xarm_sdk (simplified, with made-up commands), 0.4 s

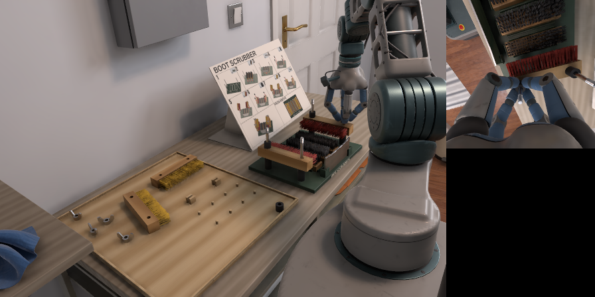R 339 -522 109, 1 0 -100, 45 -89 0, 13, tips 0 -17 157, 17 0 157, 0 15 157, -16 0 156. Base. Camera -45 499 584, 58 -67 -47, -78 -62 -8
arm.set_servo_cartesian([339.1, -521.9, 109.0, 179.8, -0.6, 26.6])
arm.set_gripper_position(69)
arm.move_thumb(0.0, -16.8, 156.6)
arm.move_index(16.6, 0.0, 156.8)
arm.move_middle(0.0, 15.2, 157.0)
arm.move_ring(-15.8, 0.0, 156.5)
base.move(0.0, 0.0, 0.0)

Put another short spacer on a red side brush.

arm.set_servo_cartesian([339.3, -521.5, 102.0, 179.9, -0.6, 26.7])
arm.set_gripper_position(0)
arm.move_thumb(0.0, -5.8, 151.1)
arm.move_index(0.6, 0.0, 147.9)
arm.move_middle(-1.0, -4.8, 146.0)
arm.move_ring(-1.1, 0.0, 148.8)
